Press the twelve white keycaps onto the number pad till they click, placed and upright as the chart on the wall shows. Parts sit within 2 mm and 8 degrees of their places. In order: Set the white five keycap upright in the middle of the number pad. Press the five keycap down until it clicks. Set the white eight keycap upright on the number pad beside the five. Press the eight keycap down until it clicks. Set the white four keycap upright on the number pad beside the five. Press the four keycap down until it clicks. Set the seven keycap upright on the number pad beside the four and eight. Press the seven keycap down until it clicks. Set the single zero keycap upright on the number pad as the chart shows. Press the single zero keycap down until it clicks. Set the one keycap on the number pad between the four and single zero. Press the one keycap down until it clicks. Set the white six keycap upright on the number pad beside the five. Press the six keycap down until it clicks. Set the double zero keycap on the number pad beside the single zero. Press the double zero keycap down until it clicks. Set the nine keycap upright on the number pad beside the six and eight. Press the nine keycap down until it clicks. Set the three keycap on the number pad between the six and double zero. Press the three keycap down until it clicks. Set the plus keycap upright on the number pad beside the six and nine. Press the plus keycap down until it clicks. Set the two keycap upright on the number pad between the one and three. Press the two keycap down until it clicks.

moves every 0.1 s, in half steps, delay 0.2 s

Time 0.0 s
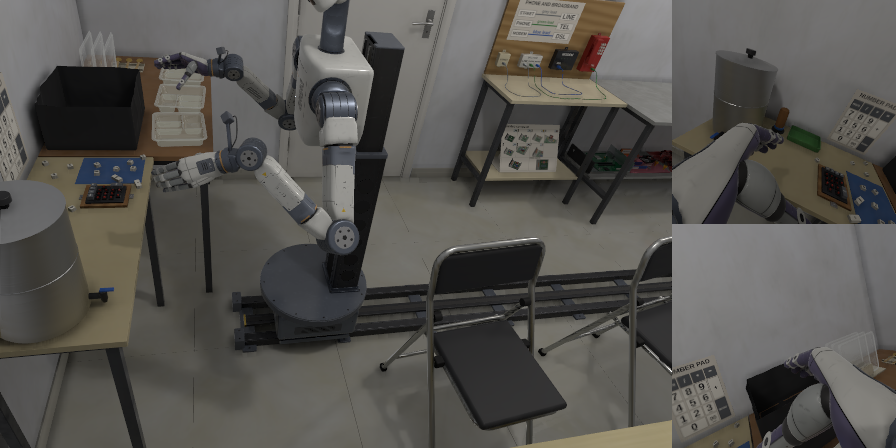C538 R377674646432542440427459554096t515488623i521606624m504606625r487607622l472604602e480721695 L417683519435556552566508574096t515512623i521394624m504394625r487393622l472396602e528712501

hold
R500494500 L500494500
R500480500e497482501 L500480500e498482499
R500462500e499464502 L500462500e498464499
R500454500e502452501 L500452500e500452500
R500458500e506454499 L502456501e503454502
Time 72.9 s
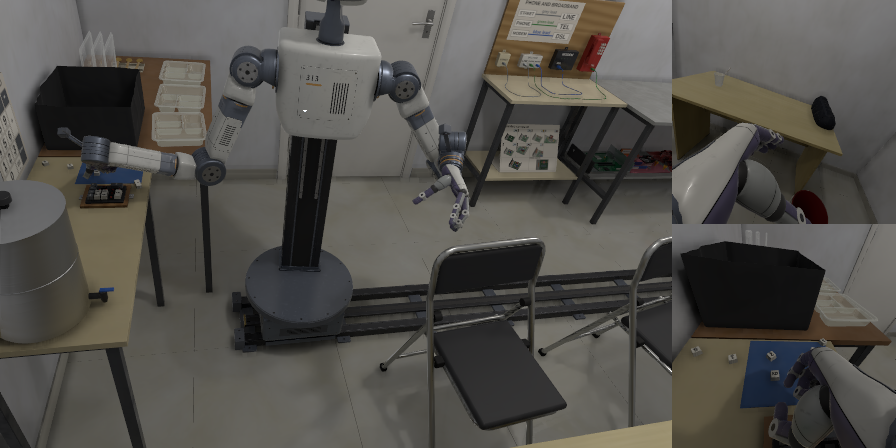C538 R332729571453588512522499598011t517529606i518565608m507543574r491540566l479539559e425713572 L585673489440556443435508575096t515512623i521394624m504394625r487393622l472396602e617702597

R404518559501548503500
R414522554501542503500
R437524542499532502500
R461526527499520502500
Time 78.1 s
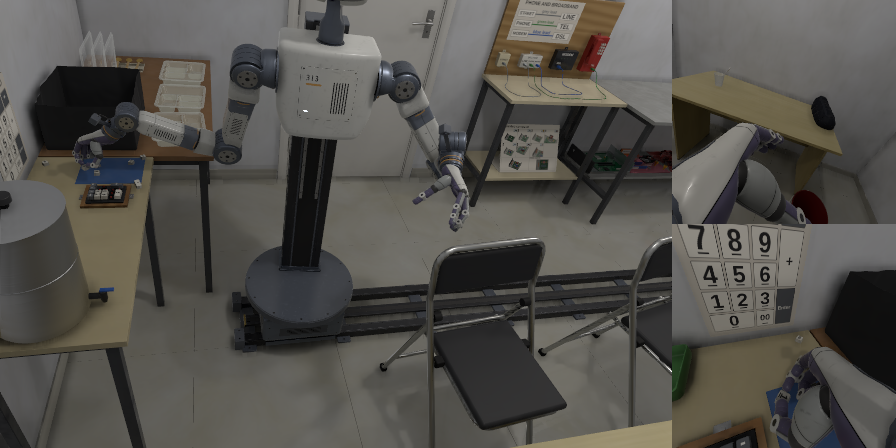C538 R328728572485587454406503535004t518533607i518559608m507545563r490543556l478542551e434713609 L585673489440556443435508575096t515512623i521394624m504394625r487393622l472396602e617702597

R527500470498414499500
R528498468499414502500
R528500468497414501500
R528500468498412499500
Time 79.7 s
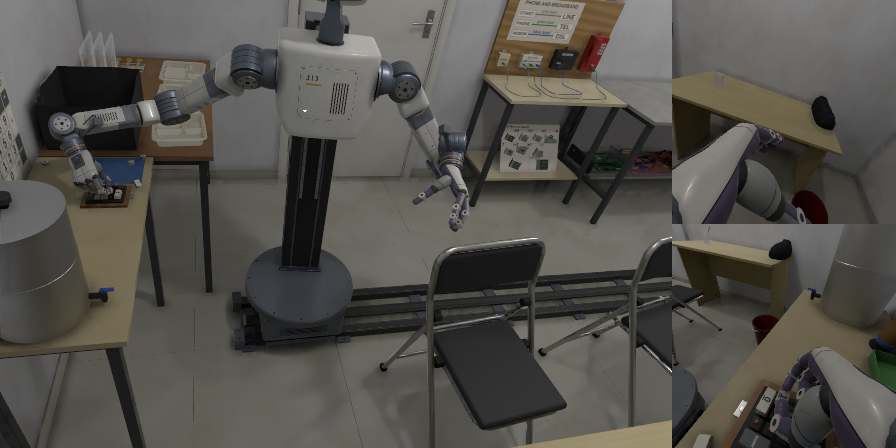C538 R355732550546587516533500406004t518533607i518559608m507545563r490543556l478542551e389685607 L585673489440556443435508575096t515512623i521394624m504394625r487393622l472396602e617702597

hold
hold
R498506499498506499500
R498512499497510498500
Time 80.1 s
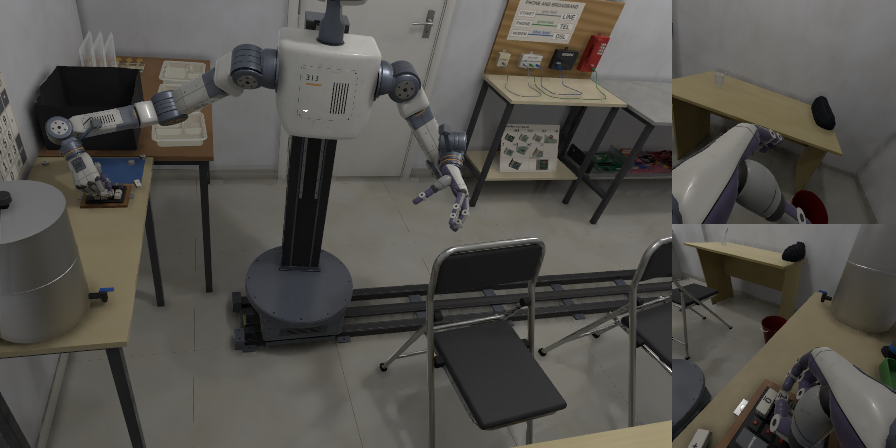C538 R356732549545587519538500408004t518533607i518559608m507545563r490543556l478542551e388684605 L585673489440556443435508575096t515512623i521394624m504394625r487393622l472396602e617702597

R500518500497508498500t499506496i501494497
R500516500
hold
hold
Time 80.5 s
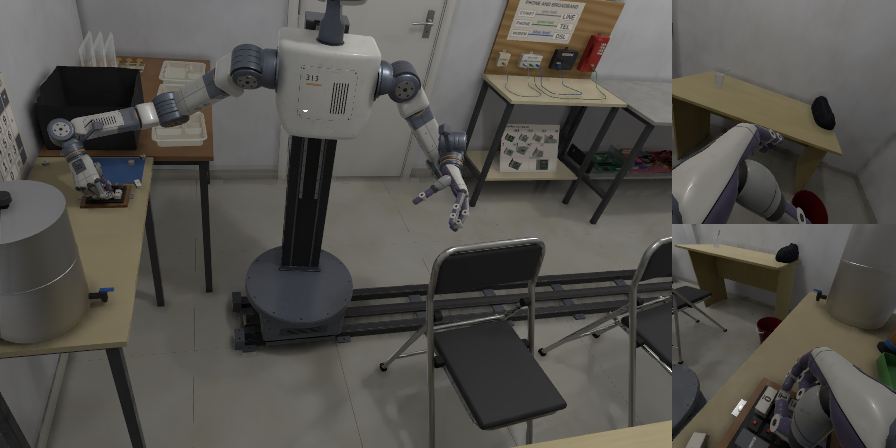C538 R355734549547587515534498406004t518533607i518559608m507545563r490543556l478542551e389685605 L585673489440556443435508575096t515512623i521394624m504394625r487393622l472396602e617702597

hold
Rt500504498i501495498
Rt500501499i500498499
Rt500499500i500501500
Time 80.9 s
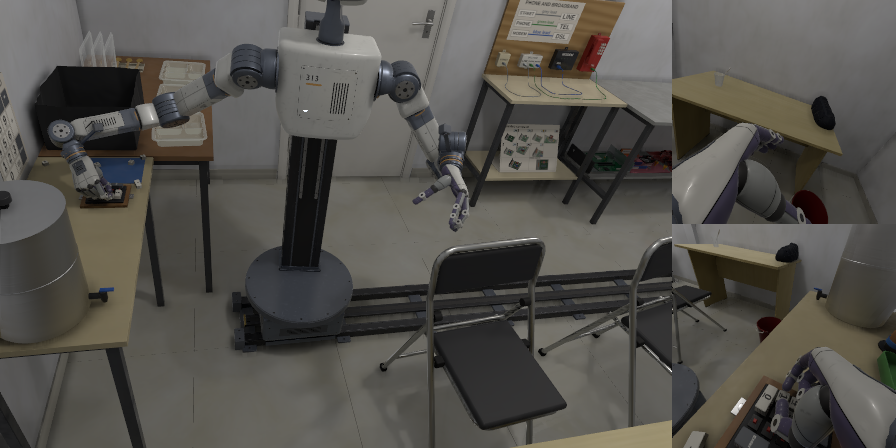C538 R355735549547587515534498406004t517533606i518559608m507545563r490543556l478542551e389686605 L585673489440556443435508575096t515512623i521394624m504394625r487393622l472396602e617702597

Rt500498500i500502500
hold
Rt500499500i500502500m500499503r500498502l500499502
Rt500501500m500499507r500499504l501498503
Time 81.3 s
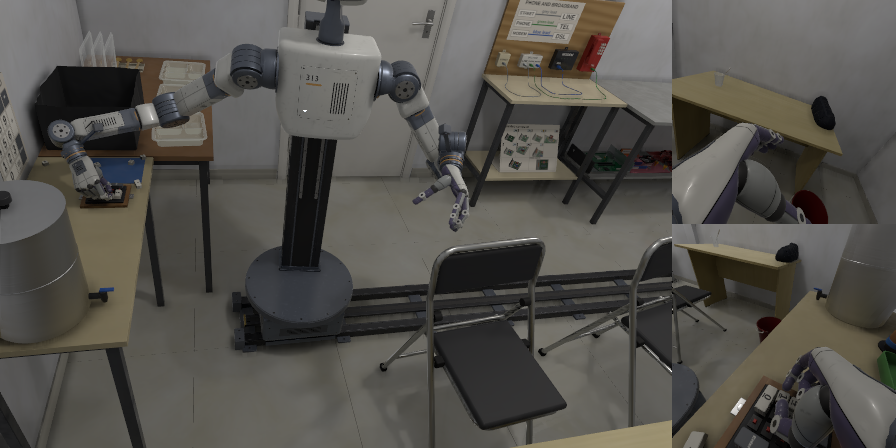C538 R355735549547587515534498406006t517532606i518560608m507545563r490543556l478542551e389686605 L585673489440556443435508575096t515512623i521394624m504394625r487393622l472396602e617702597

R500496500t500501500m500499508r500497505l501498505e497494505
R500492500m500500506r500499506l500500504
R500492500m500500505l500500503
Rr500500504l500500503
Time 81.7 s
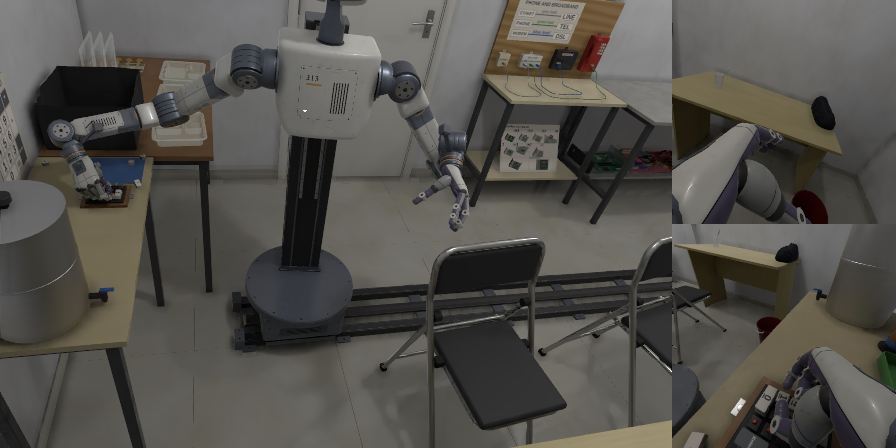C538 R355735549547587515534498406006t517532606i518562608m507543570r490540560l479540555e389685605 L585673489440556443435508575096t515512623i521394624m504394625r487393622l472396602e617702597

Rl500500502
Rr500500502
Rl500500501
Rt500505500i500494500l501499501
R503502499
R503506499
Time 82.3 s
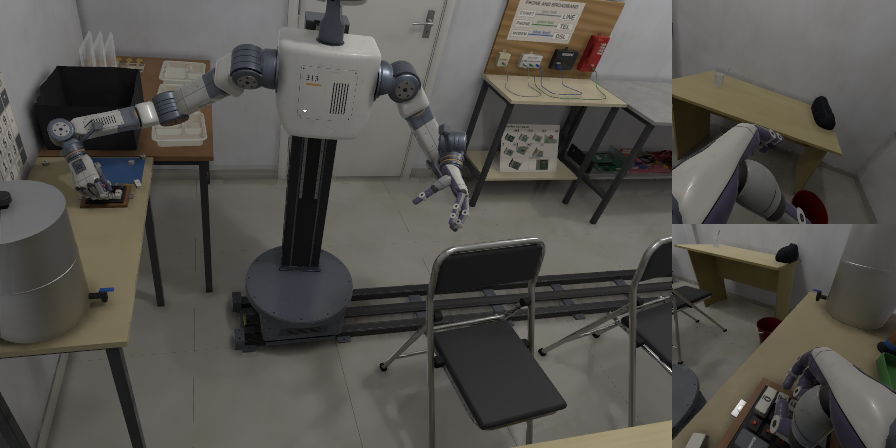C538 R355734549547587515534498406006t517532606i518562608m507543574r490540566l478540559e389685606 L585673489440556443435508575096t515512623i521394624m504394625r487393622l472396602e617702597

R503514499
R500518500
R499520502t500496500
R501522503t500499500i501498499l500500499
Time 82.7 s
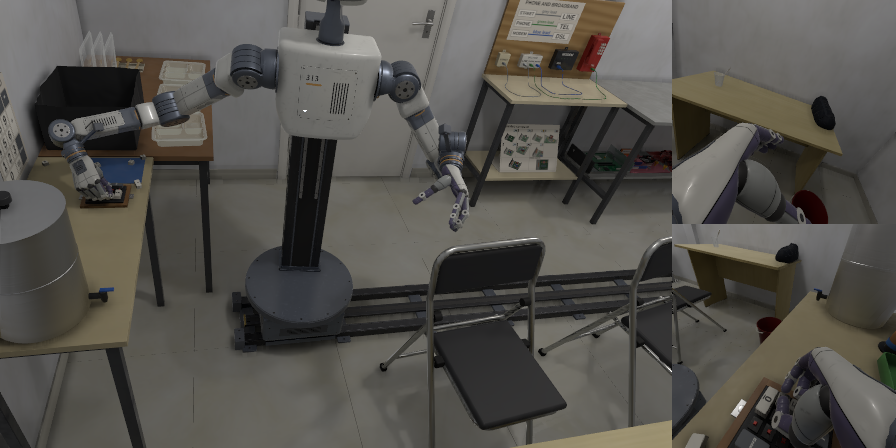C538 R356735549547587515534498406000t518537606i518556608m507543574r490540566l479539560e389685606 L585673489440556443435508575096t515512623i521394624m504394625r487393622l472396602e617702597

Rt500501499i501496498m500500497r500500497l500500498
Rt500503499i501495498l501500497
Rt499503500m500500497
R501516503i500497500m500500497r500500497l501500497
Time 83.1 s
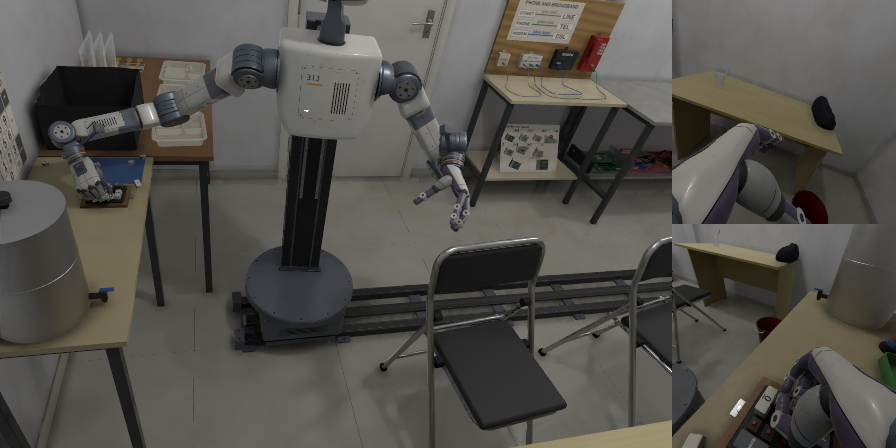C538 R356736549546587515534497406000t519537604i519554606m507543573r490540565l479539559e389685605 L585673490440556443435507575096t515512623i521394624m504394625r487393622l472396602e617702597

R501514503m500500497l500500498
R501502503t498499502i499502502m500500499r500500499l500500499
R501492503501502498500t498495504i499508503m500500502r500500502l500500502
R498484503t498493503i498512503m499501504r499500504
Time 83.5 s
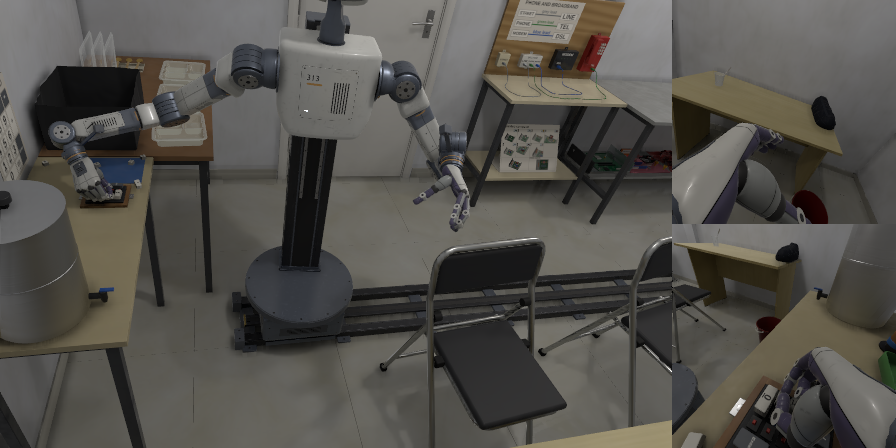C538 R356736549546587515534497406000t520538603i520551604m507543569r491540561l479539555e389685605 L585673490440556443435507575096t515512623i521394624m504394625r487393622l472396602e617702597

R494476506501506498500t499492502
R482470512500520500500t499495501i499506501m500500502r500500502l500500502
R467468521500536500500m500500502r500500502
R445472536500556500500t500499500i500501500l500500502
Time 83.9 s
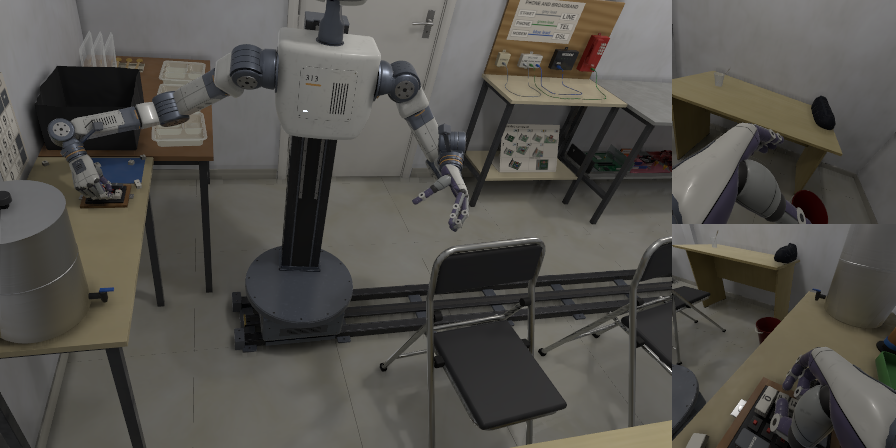C538 R355734549547587515533498406006t518532606i518562608m506544572r490540564l479539557e389685607 L584673489440556443435508575096t515512623i521394624m504394625r487393622l472396602e617702597

R430474545500574500500
R422478554500586500500m500500501
R419482554500590500500
R418488556500592500500
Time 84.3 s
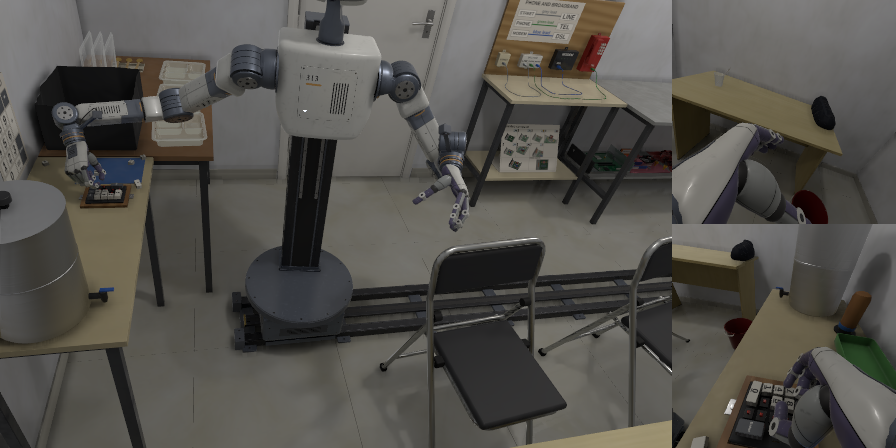C538 R346728555549587497498498400009t518530606i518564608m506544574r490540566l479539559e393685614 L584673489440556443435508575096t515512623i521394624m504394625r487393622l472396602e617702597

R419494554502590501500
R422498554502590501500
R421500551500590500500
R423504552500592500500
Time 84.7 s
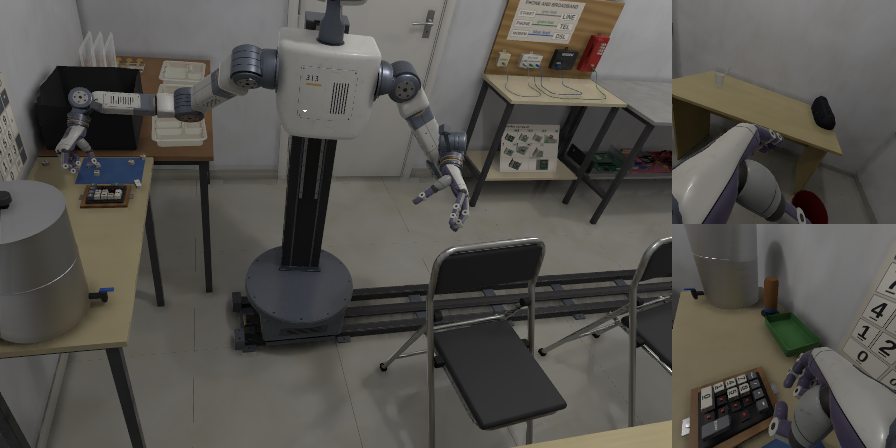C538 R330725564540587470441499419009t518530606i518564608m506544574r490540566l479539560e400688623 L585673489440556443435508575096t515512623i521394624m504394625r487393622l472396602e617702597

R421508551500592500500
R422510549502592501500
R423514548502590501500
R423518545500590500500
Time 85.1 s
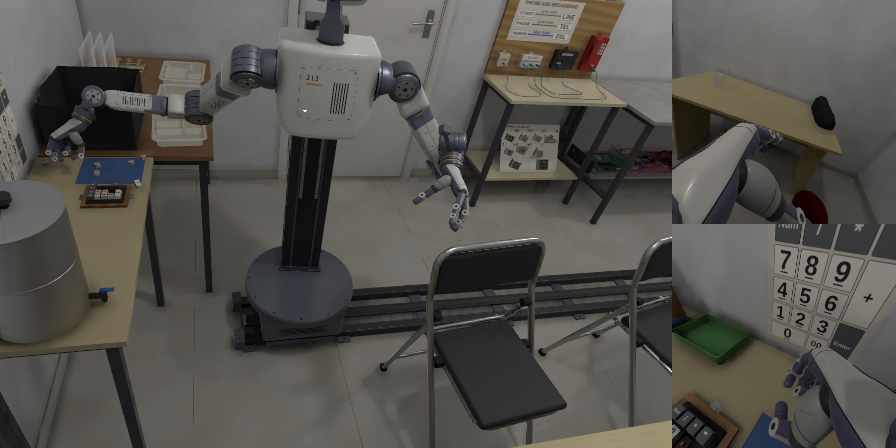C538 R315725573519587454408499461010t518530606i518564608m506544574r490540566l479539560e407691626 L585673489440556443435508575096t515512623i521394624m504394625r487393622l472396602e617702597

R423526545500590500500
R430534538502584501500
R440540533502574501500
R460542521502550501500
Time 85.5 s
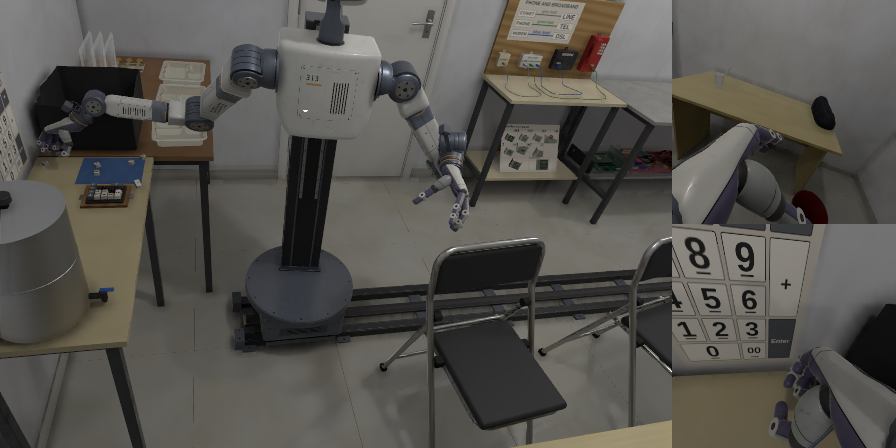C538 R297728584487586452404501527010t518530606i518564608m506544574r490540566l479539560e407695621 L585673489440556443435508575096t515512623i521394624m504394625r487393622l472396602e617702597

R478536512503526499500
R491522503503510499500
R497508501
hold
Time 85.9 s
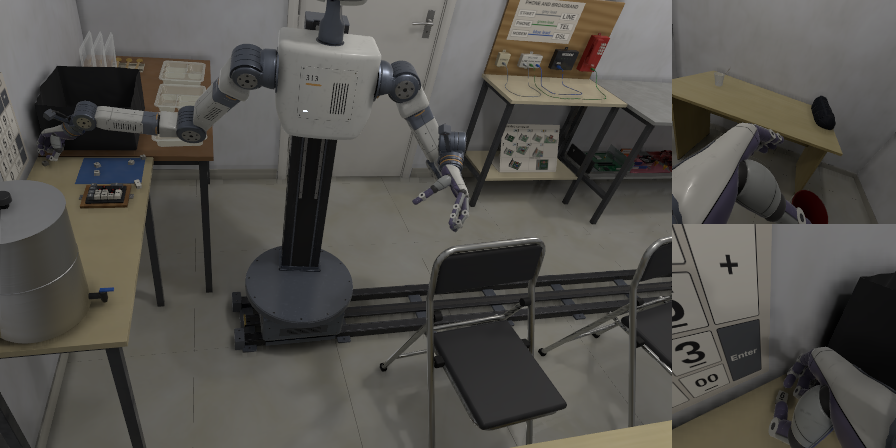C538 R288736589471587460420500560010t518530606i518564608m506544574r490540566l479539560e404699609 L584673489440556443435508575096t515512623i521394624m504394625r487393622l472396602e617702597

hold
hold
R493512503
R488522507
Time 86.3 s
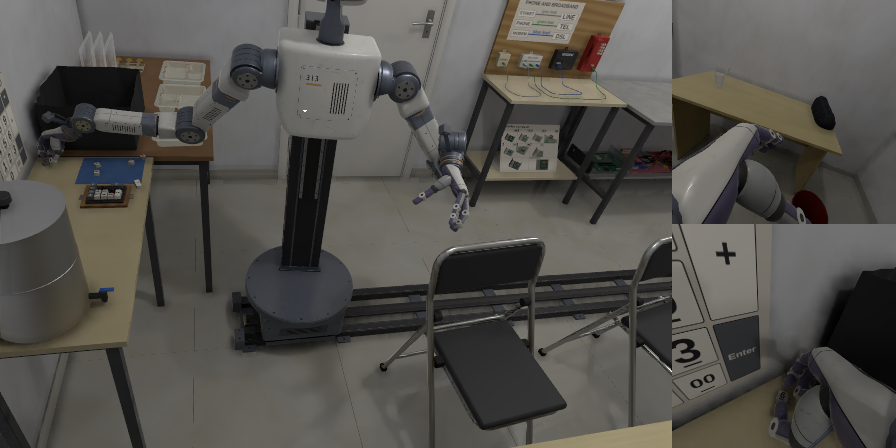C538 R287737589470587461421500561010t518530606i518564608m506544574r490540566l479539560e404699608 L585673489440556443435508575096t515512623i521394624m504394625r487393622l472396602e617702597

R490524505
R494516501
R498508499
hold
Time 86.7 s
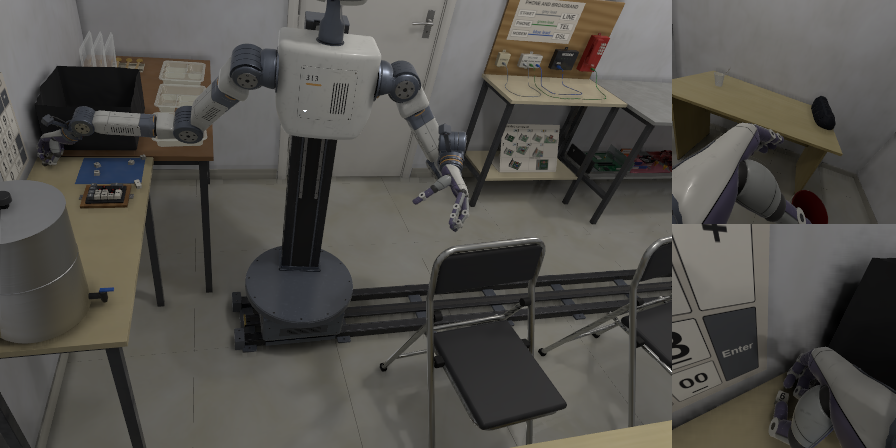C538 R286741590470587461421500561010t518530606i518564608m506544574r490540566l479539560e402698607 L584673489440556443435508575096t515512623i521394624m504394625r487393622l472396602e617702597

hold
Rt500505500i501495500
hold
Ri500495500
Ri500495500
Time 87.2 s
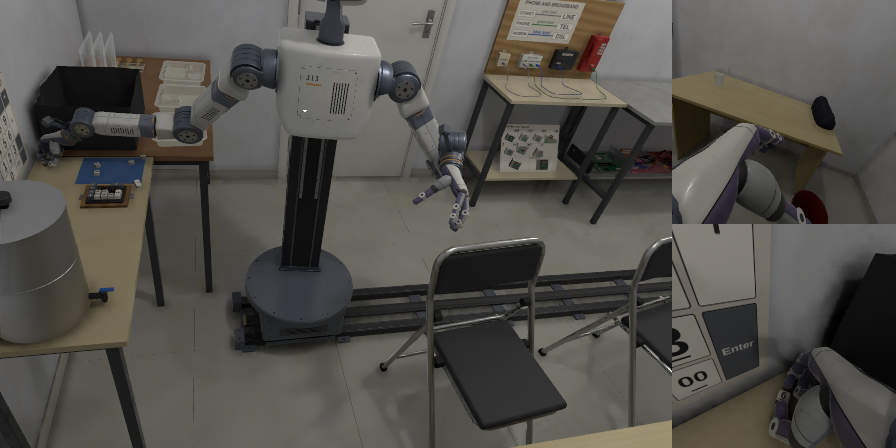C538 R286741590470587461421500561008t518530606i518564608m506544574r490540566l479539560e402698607 L585673489440556443435508575096t515512623i521394624m504394625r487393622l472396602e617702597

Rt500499499i500497498m500500499
Rt500502498i501496497m500500497r500501498l500500498
Rt500505497i501495496r500500497l501500497
Rm500500497
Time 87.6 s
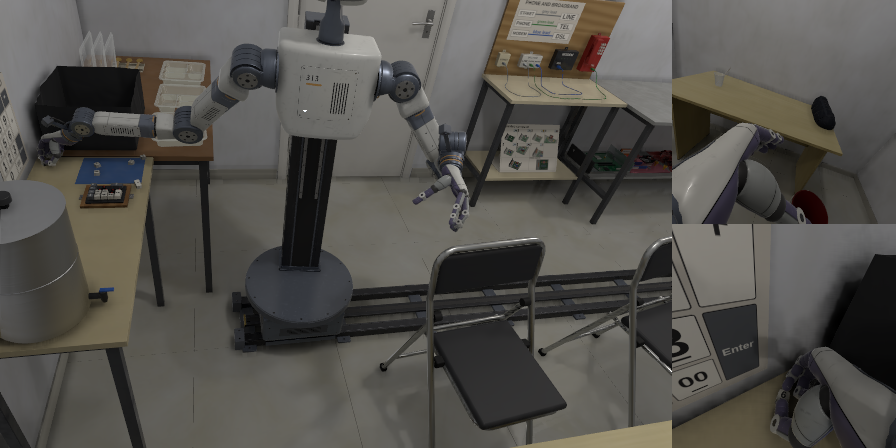C538 R286741590470587461421500561004t518532607i518560609m506544574r490540566l479539560e402698607 L585673489440556443435508575096t515512623i521394624m504394625r487393622l472396602e617702597

Rt501506497i501493497m500500497r500500497l501501497
Rm500500497r500500497
Rm500500497l500500498
Rt500506497m500500497r500500497l500500498
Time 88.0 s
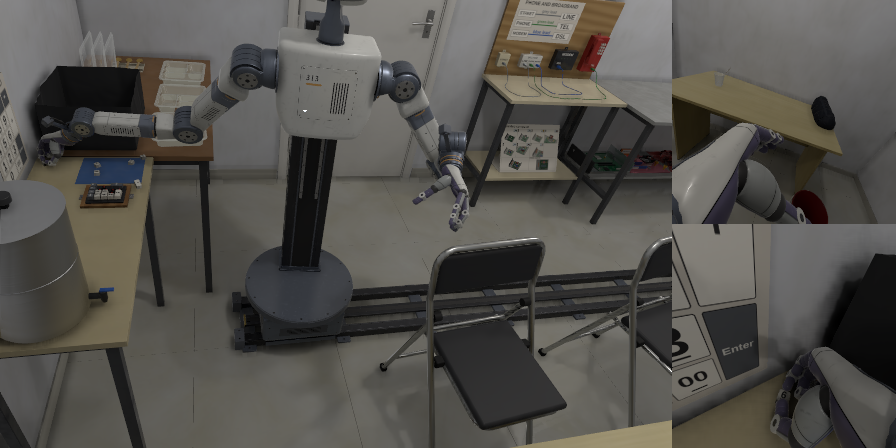C538 R286741590470587461421500561004t518533606i518560608m506544570r490540563l479539556e402698607 L585673489440556443435508575096t515512623i521394624m504394625r487393622l472396602e617702597

R503496499
R503488499m500500497r500501497l500501498
R508478496500498500500
R518470490500492500500m500500497r500501498l500501498
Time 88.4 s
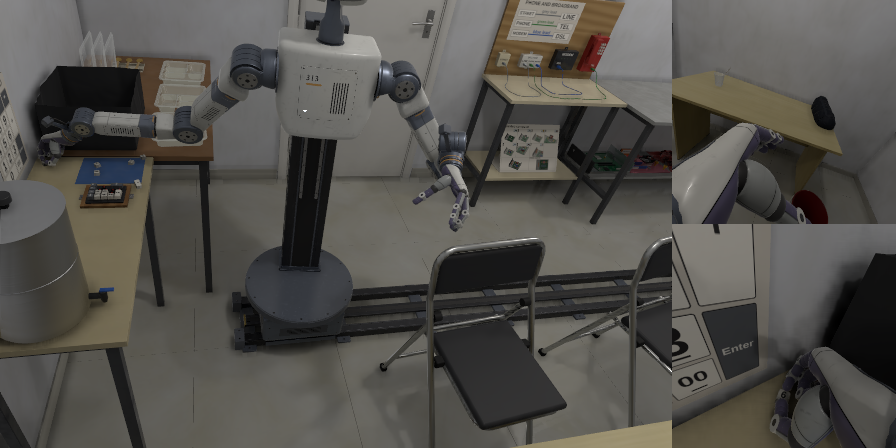C538 R286741590470587461421500561004t518533606i518560608m506544567r490540560l479540554e402698607 L585673489440556443435508575096t515512623i521394624m504394625r487393622l472396602e617702597

R536466481500484500500
R561462468500474500500
R581464457500464500500m500501499r499501499l500501499
R594470452500458500500e557510559
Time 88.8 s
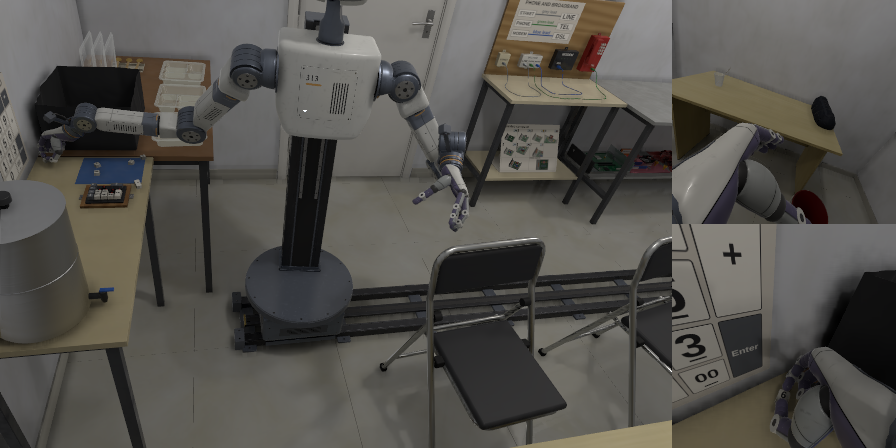C538 R289736588472587460418500557004t518533606i518560608m506544564r490541557l478541552e405699610 L584673489440556443435508575096t515512623i521394624m504394625r487393622l472396602e617702597

R599478448498454499500
R603484445498454499500r500502499
R604490444498454499500
R604496444498454499500
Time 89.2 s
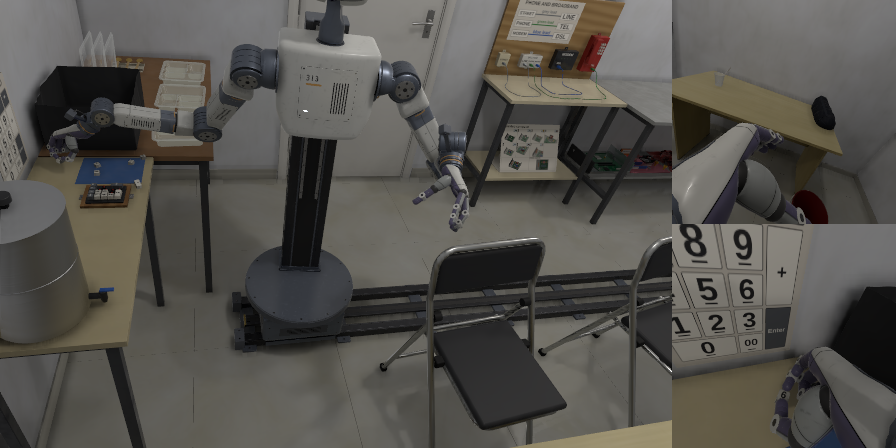C538 R307730579483587454406499534005t518533606i518560608m506545563r490542557l478542551e416702620 L585673489440556443435508575096t515512623i521394624m504394625r487393622l472396602e617702597

R603500445498454499500
R602504443498452499500
R596510448500456500500
R586516453500460500500
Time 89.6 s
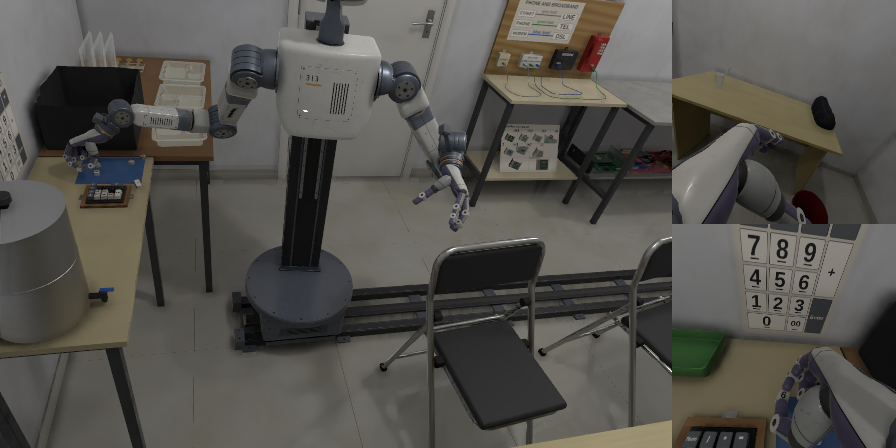C538 R328728568497587451400499504005t518533606i518560608m506545563r490543556l478542551e427702628 L585673489440556443435508575096t515512623i521394624m504394625r487393622l472396602e617702597

R567520463498470499500
R545522475499480497500
R523518487498488499500
hold
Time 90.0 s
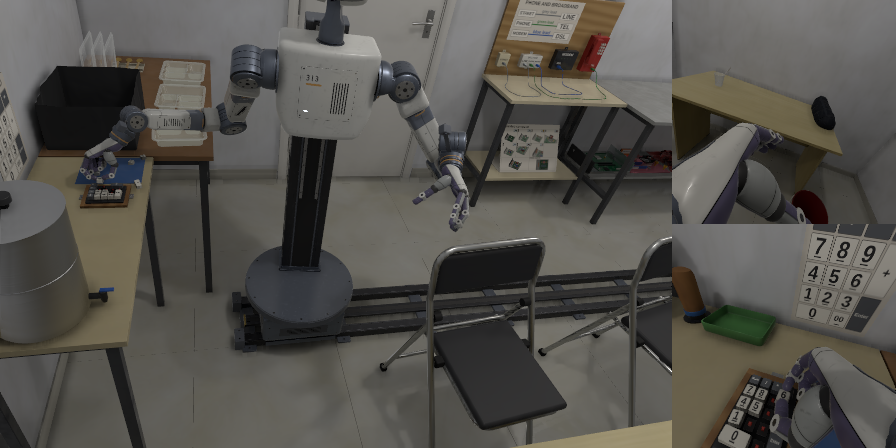C538 R345731559510587452402499478005t518533606i518560608m506545563r490543556l478542551e433701633 L585673489440556443435508575096t515512623i521394624m504394625r487393622l472396602e617702597

hold
R500500500
hold
hold
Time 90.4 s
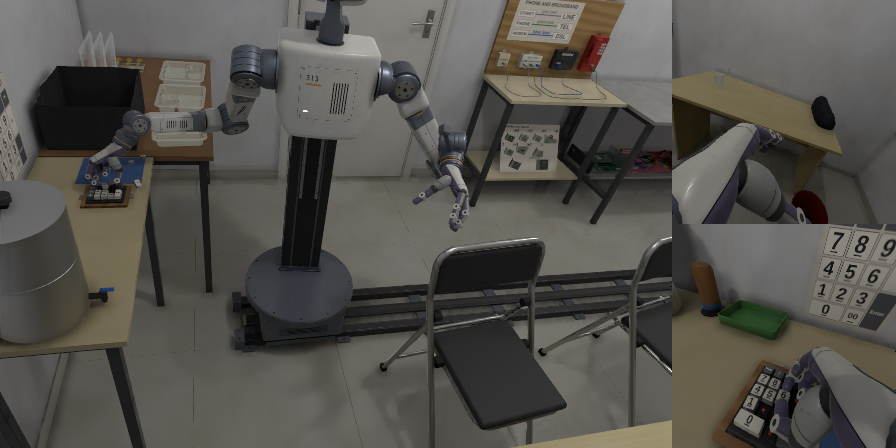C538 R348733557513587452404499473005t518533606i518560608m506545563r490543556l478542551e434701633 L585673489440556443435508575096t515512623i521394624m504394625r487393622l472396602e617702597

R500506500501500498500
R501510498
R501514498
R500514500
R500510500
R500504500
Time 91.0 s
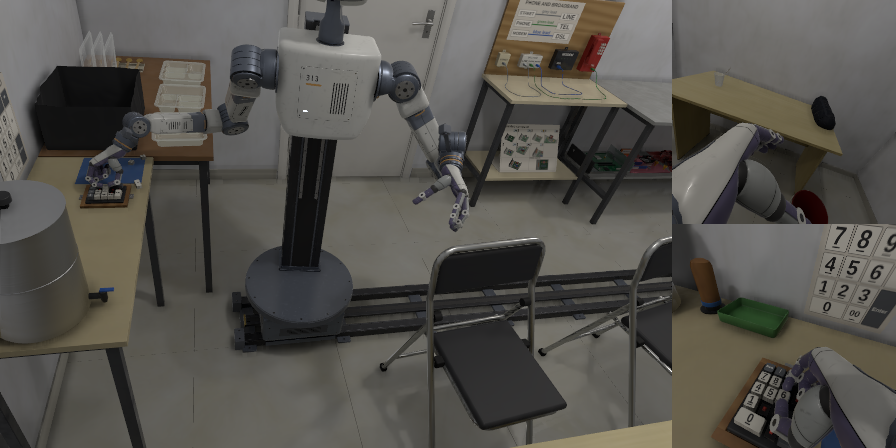C538 R348735557513587453404500473005t518533606i518560608m506545563r490543556l478542551e434701633 L585673489440556443435508575096t515512623i521394624m504394625r487393622l472396602e617702597

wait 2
Rt500503498i501497498
R500502500501500498500t500501500i500500501
R500500500t500498500i500502500
R500492500
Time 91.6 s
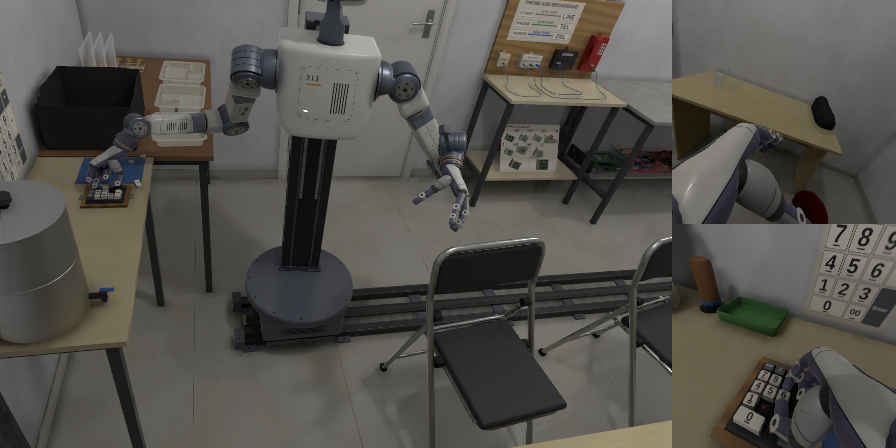C538 R348736557513587453404500473005t518533606i518559608m506545563r490543556l478542551e434701633 L585673489440556443435508575096t515512623i521394624m504394625r487393622l472396602e617702597

R498490499
Rt500501500i500501500m500499503r500499502l500499501
Rm500499507r500500504l501497503
Rm500499509r500499504l500499504
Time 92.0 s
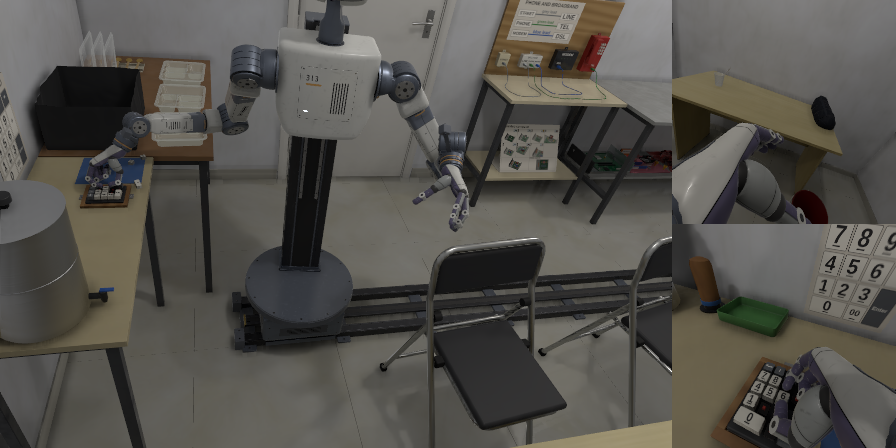C538 R348735557514587453404501473007t518531606i518561608m506545563r490543556l478542551e433701633 L584673489440556443435508575096t515512623i521394624m504394625r487393622l472396602e617702597

Rr500497504l500499503
Rt499505500i500495500m500500505r500497507l501499506
Rm500500503
R499502497r500500504
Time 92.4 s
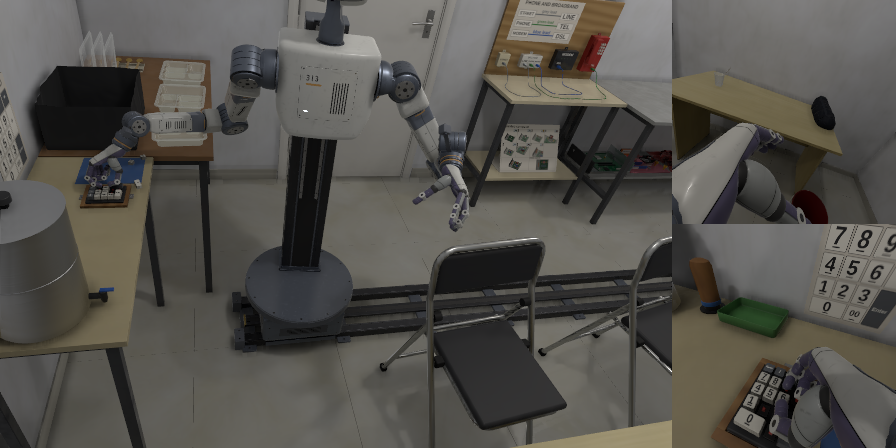C538 R348734557514587453404501473006t518532606i518562608m506543571r490542560l478540554e433701633 L585673489440556443435508575096t515512623i521394624m504394625r487393622l472396602e617702597

R499508497t500502500
R499514497i500499500
R500520500t500499500
R500524500t500499500i501497499r500500499
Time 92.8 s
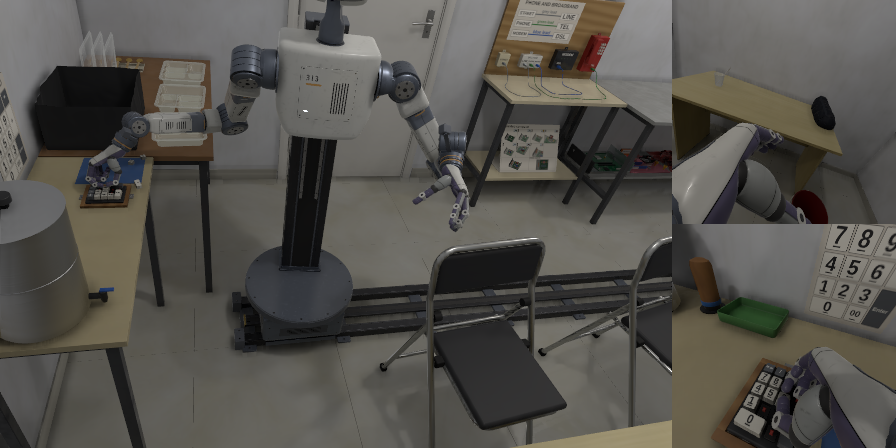C538 R348735557514587453404501473000t517537607i518557608m506543574r490540566l479539559e433701633 L585673489440556443435508575096t515512623i521394624m504394625r487393622l472396602e617702597

Rt500501499i501495498m500500497r500500497l500501498
Rt500503499i501494498l501500497
R502520501m500500497r500500497
Rm500500497r500500497l501500497
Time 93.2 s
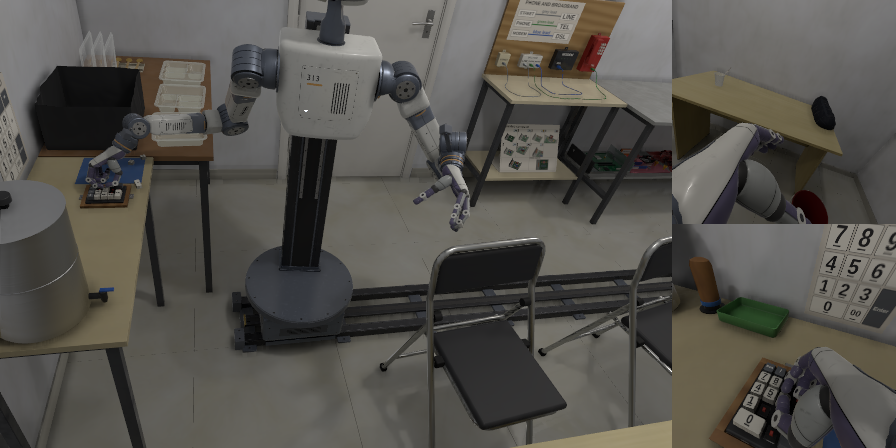C538 R348736557513587452404500473000t519537604i519555606m506543573r490540565l479539559e433701632 L585673490440556443435507575096t515512623i521394624m504394625r487393622l472396602e617702597

Rt499503500m500500497r500500497
R502510501t499501500i500499500m500500498r500500498
R502496501t498497502i499505501m500500502r500500502l500500501
R501486503501502498500t498492504i498510503m500499504r500501504l500499502
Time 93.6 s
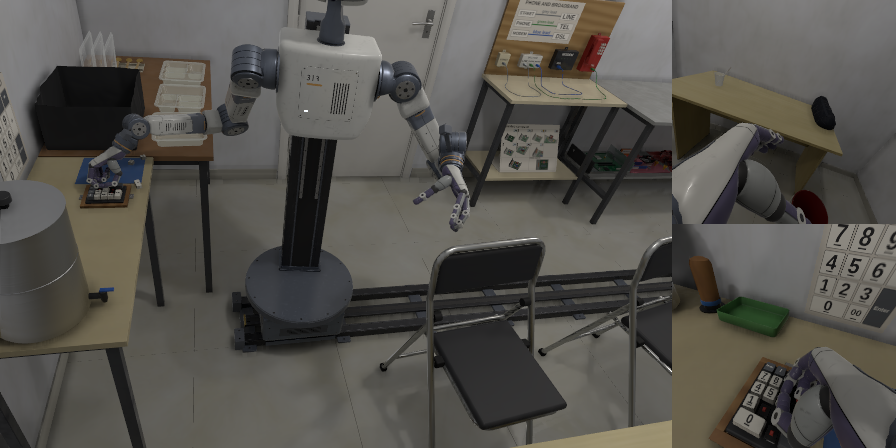C538 R348736557513587452404500473000t519539603i520552605m507543569r490540561l479539555e433701632 L585673490440556443435507575096t515512623i521394624m504394625r487393622l472396602e617702597

R501480506500506500500t499492502i498511503
R503478514500516500500t500493501m500500502r500501503l500500502
R506480528500532500500m500501502r500500502l500500502
R505482544502550501500
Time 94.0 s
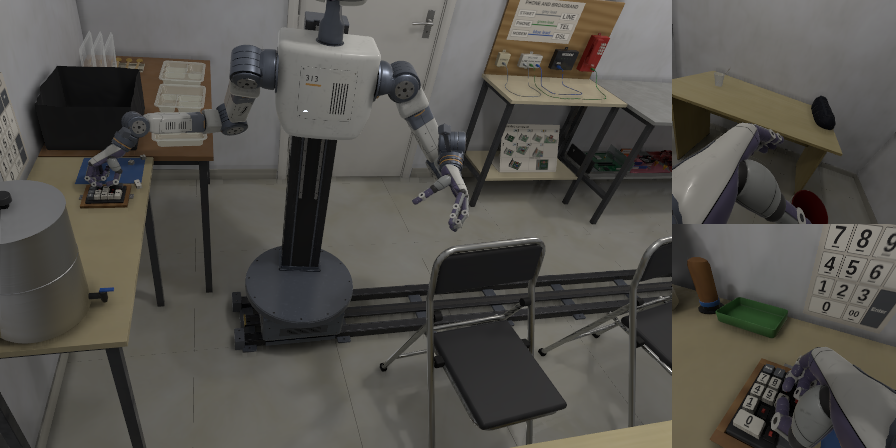C538 R348734557513587453403501475003t518533606i518561608m507543572r490540564l479538557e433701633 L584673489440556443435508575096t515512623i521394624m504394625r487393622l472396602e617702597

R506486557502568501500l500500502
R508490565502578501500e570528467
R510494569501584498500e550510490
R509494570501584498500e522494510
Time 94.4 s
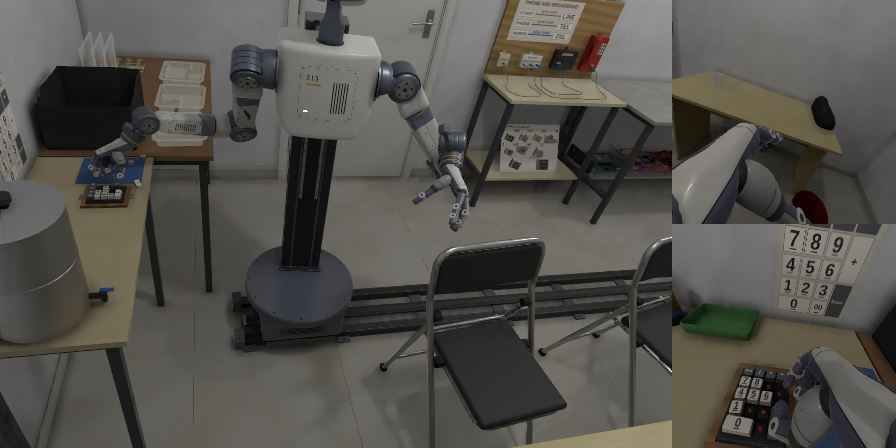C538 R348731563501588452400501499009t518530606i518564608m507543574r490540566l479538558e444706629 L584673489440556443435508575096t515512623i521394624m504394625r487393622l472396602e617702597

R507498567502584501500e500492514
R507502567502584501500e482488517
R505504565503584499500e469496504
R505506565503584499500e473514472
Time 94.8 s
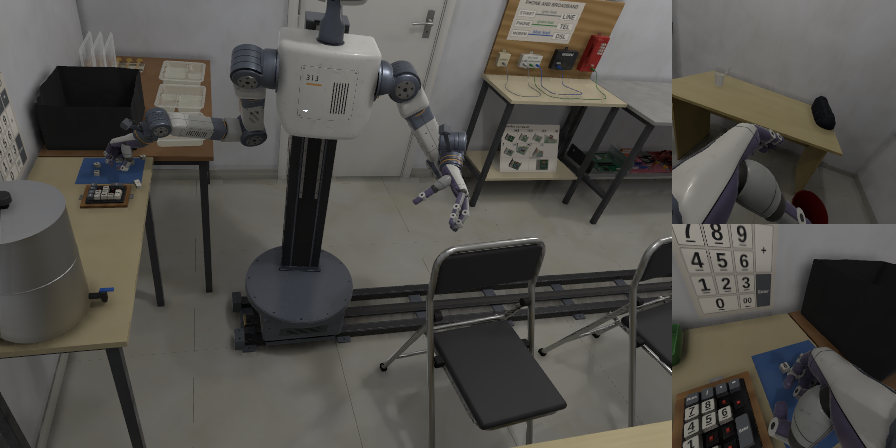C538 R349729579473588460418501558009t518530606i518564608m507543574r490540566l479539560e450706629 L585673489440556443435508575096t515512623i521394624m504394625r487393622l472396602e617702597

R503510564501586498500e475530443
R503516562501584498500e477534430
R502522559501580498500e477536418
R503528547502564497500e482528429
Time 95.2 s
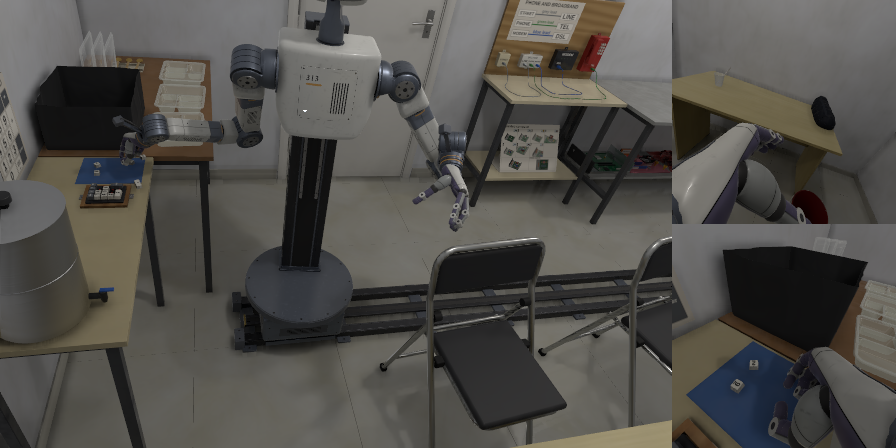C538 R350730591457588479456500590009t518530606i518564608m507543574r490540566l479539560e446708625 L585673490440556443435508575096t515512623i521394624m504394625r487393622l472396602e617702597

R501530532501544498500
R501522517501524498500
R500514507
hold
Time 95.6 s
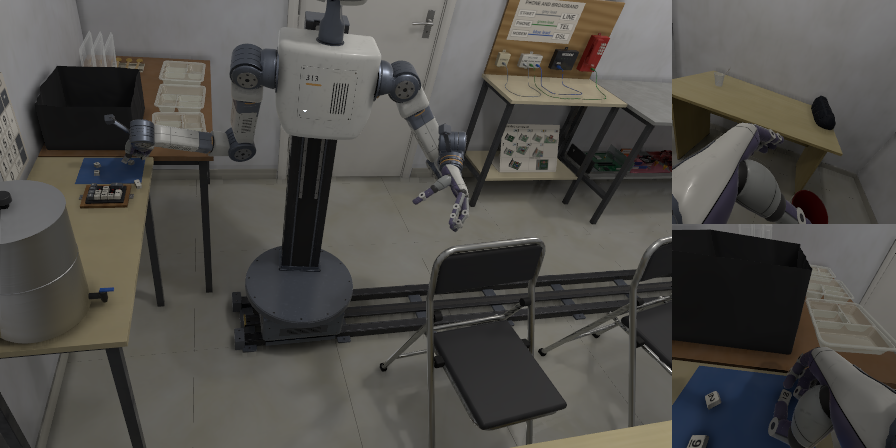C538 R350735603453588502505500600009t518530606i518564608m507543574r490540566l479539560e443714612 L584673489440556443435508575096t515512623i521394624m504394625r487393622l472396602e617702597

hold
hold
R503510507502500501500
R507520514
R507522514
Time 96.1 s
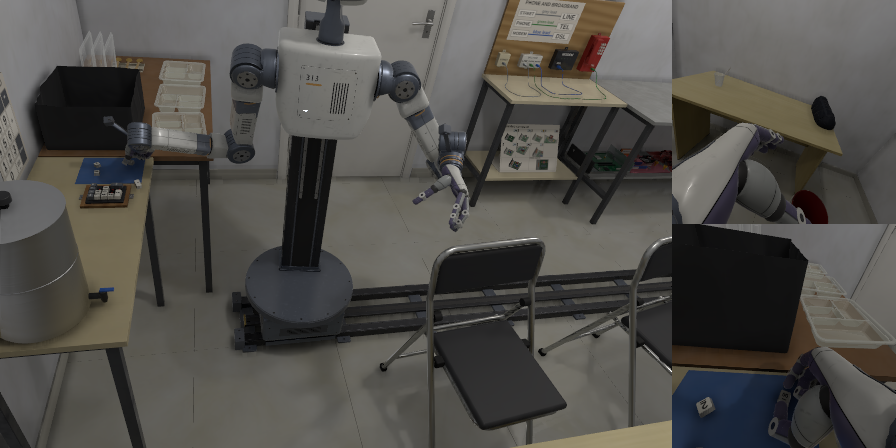C538 R350737604454588504510500600009t518530606i518564608m507543574r490540566l479539560e443714611 L585673489440556443435508575096t515512623i521394624m504394625r487393622l472396602e617702597

R503516507500498500500
R500508500
hold
hold
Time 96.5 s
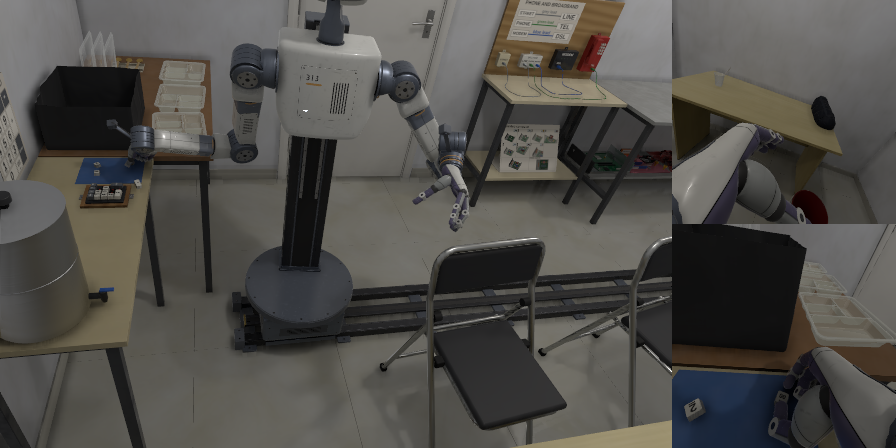C538 R351740606453588505509500600009t518530606i518564608m507543574r490540566l479539560e445714612 L585673489440556443435508575096t515512623i521394624m504394625r487393622l472396602e617702597

hold
Rt500505500i501494499
hold
Ri501495500
Rt499500500i500499500
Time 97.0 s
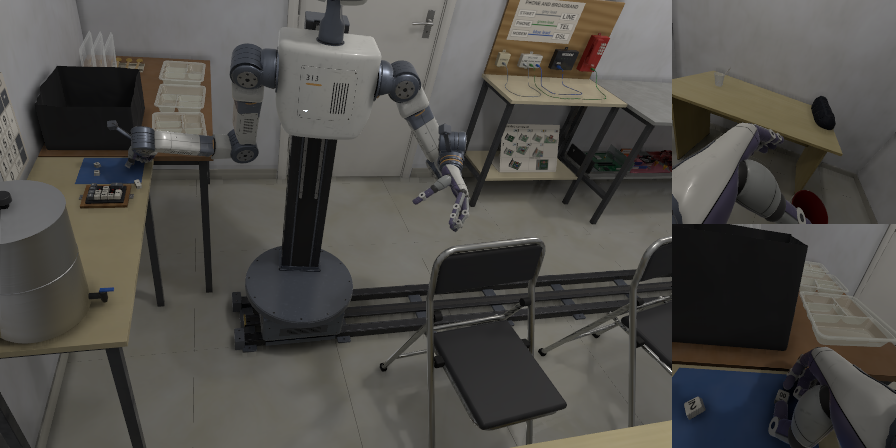C538 R351741606453588504509500600006t518532606i518561608m507543574r490540566l479539560e446714612 L585673489440556443435508575096t515512623i521394624m504394625r487393622l472396602e617702597

Rt500500499i500498499r500500499l500500499
Rt500503498i501495497m500500497r500500497l500501498
Rt501505497i501494496l501500497
Ri501495497m500500497r500500497l501501497
